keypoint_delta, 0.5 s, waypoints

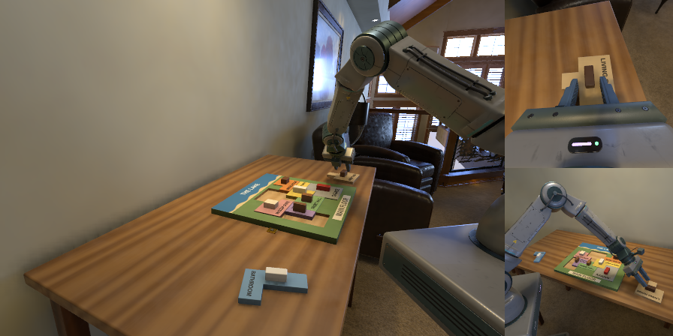R 373 292 1047, 41 70 59, 83 -2 -56, 39. Camera 347, 0 27 96, 100 -1 0

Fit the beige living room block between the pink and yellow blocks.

R515524520499500501499501502
